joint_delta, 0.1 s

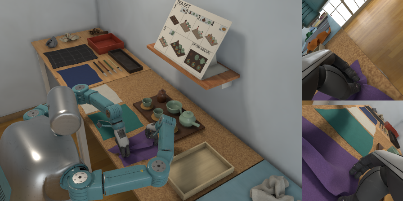R joints 111 28 -81 77 108 -66 -39, 647 -66 15, 0 1 -100, 12 99 1, 54, tips 15 14 125, 21 83 126, 4 83 125. L joints 112 22 -84 110 96 -58 -10, 466 -55 17, 0 -2 -100, 12 99 -2, 1, tips 15 -42 123, 21 -57 126, 4 -58 125. Torso joints 56. Base. Camera -64 -944 1098, 50 63 -59, 79 -62 1

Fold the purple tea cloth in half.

R496500500497500501495542t500472498i500517500m501526498 L500499500499500500500585t500549502i500459501m500457501 B500500500
